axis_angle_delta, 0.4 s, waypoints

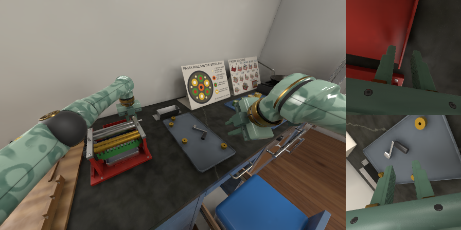R 478 -209 1083, 56 12 -82, -82 -8 -57, 26. L 671 214 957, -1 0 -100, 49 -87 -1, 24. Base. Head -1 34. Camera 171 -1 1349, 82 -1 -57, -1 -100 0

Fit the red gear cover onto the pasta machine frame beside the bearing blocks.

right position: 0.0 0.0 0.0
left position: 0.2 0.1 -1.9; rotation: 0.00 -0.68 -0.73 0.7
base: 0.0 0.0 0.0
